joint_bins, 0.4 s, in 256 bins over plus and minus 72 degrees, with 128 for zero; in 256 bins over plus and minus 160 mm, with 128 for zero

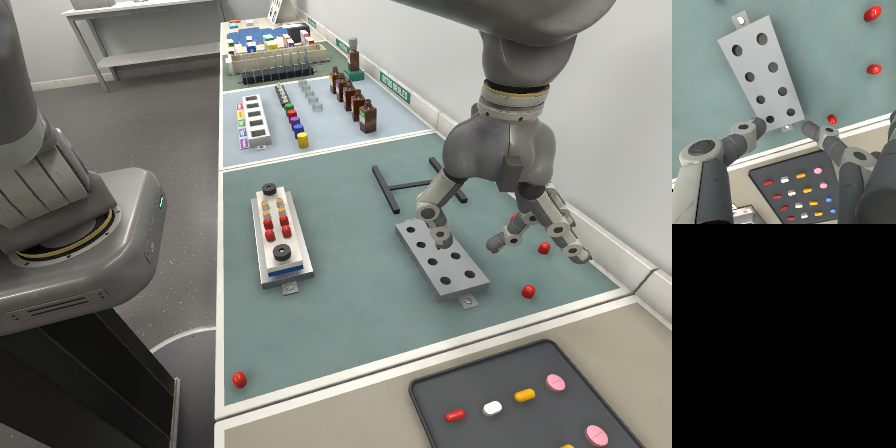R joints 61 47 64 89 -69 86 10, 613 -203 90, -1 0 -100, 90 -43 -1, 44, tips 0 -35 176, 30 124 157, 0 33 178, -30 122 160. Torso joints 665. Base. Camera 361 -472 407, 18 74 -65, 96 -28 -6

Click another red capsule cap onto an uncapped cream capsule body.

109 143 113 92 123 140 142 74 128 128 128 128 128 128 128 128 128 128 128 128 129 128 128 128
